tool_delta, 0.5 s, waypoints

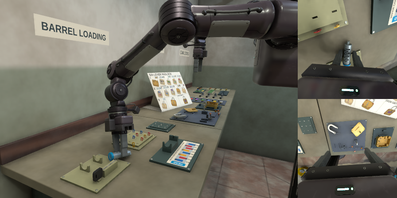R 294 38 1158, 0 100 0, 43 0 90, 110. L -88 303 603, 11 94 -31, 66 -31 -69, 32. Base. Camera 325, 0 19 98, 100 -3 0

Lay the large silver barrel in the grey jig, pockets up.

R500501500 L500500500500500500468 B500500500
